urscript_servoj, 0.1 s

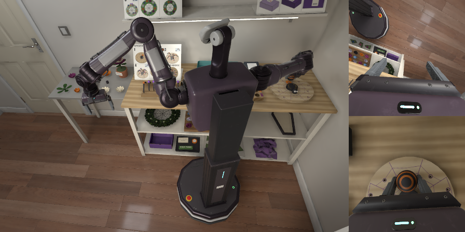R joints 86 79 -121 41 -36 29 -92, 428 -781 65, 41 -12 -90, -29 -96 0, 54. L joints 155 8 93 113 40 51 127, 192 587 320, 0 0 -100, 0 100 0, 110. Torso joints 733. Base. Camera -606 296 1031, 67 -8 -74, -20 -98 -7
servoj([1.5026, 1.3783, -2.1171, 0.7179, -0.6342, 0.5066, -1.6049]) # right
rq_move(130) # right
servoj([2.7116, 0.1440, 1.6310, 1.9656, 0.6972, 0.8814, 2.2087]) # left
rq_move(0) # left
set_torso([0.733])
set_base([0.000, 0.000, 0.0000])

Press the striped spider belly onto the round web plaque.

servoj([1.4598, 1.3671, -2.1122, 0.7083, -0.5943, 0.5179, -1.5766]) # right
rq_move(153) # right
set_base([0.000, 0.000, 0.0002])
